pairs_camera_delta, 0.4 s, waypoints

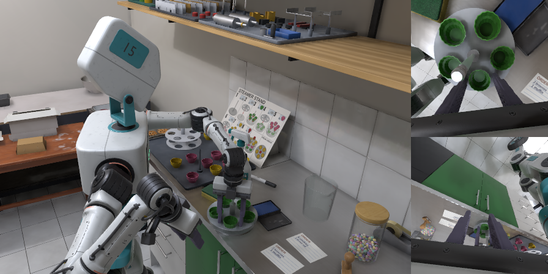R -38 274 965, 28 61 75, -81 -27 52, 44. L 90 299 1288, -2 90 43, 97 11 -19, 65. Base. Camera 878, 2 -90 -43

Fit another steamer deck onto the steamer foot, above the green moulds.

R: position x=+0 y=+0 z=+0 rotation rx=-0.3 ry=+0.1 rz=-0.2 | L: position x=-2 y=-16 z=-4 rotation rx=+0.0 ry=+0.0 rz=+0.0 grip=-20
